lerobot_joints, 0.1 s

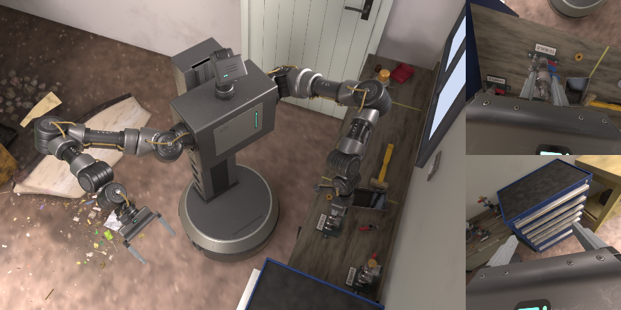R joints 62 129 -51 144 -28 6 -62, 353 -467 334, 83 20 -53, 20 -98 -6, 110. L joints 117 16 -119 99 -65 22 -157, 536 146 163, 1 1 -100, -53 85 0, 28. Torso joints 597. Base. Camera 891 -505 1560, -46 29 -84, 57 82 -4
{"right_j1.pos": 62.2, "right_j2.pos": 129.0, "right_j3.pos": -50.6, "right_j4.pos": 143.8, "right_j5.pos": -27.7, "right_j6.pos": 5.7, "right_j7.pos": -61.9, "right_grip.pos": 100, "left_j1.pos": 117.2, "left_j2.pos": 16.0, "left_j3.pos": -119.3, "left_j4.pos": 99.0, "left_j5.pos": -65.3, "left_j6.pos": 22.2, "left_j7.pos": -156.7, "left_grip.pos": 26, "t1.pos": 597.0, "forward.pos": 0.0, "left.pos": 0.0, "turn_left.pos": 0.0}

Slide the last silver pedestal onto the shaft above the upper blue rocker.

{"right_j1.pos": 62.2, "right_j2.pos": 129.0, "right_j3.pos": -50.7, "right_j4.pos": 143.8, "right_j5.pos": -27.7, "right_j6.pos": 5.7, "right_j7.pos": -62.0, "right_grip.pos": 100, "left_j1.pos": 116.8, "left_j2.pos": 15.9, "left_j3.pos": -119.4, "left_j4.pos": 99.0, "left_j5.pos": -65.1, "left_j6.pos": 21.9, "left_j7.pos": -156.7, "left_grip.pos": 37, "t1.pos": 597.1, "forward.pos": 0.1, "left.pos": 0.0, "turn_left.pos": 0.0}
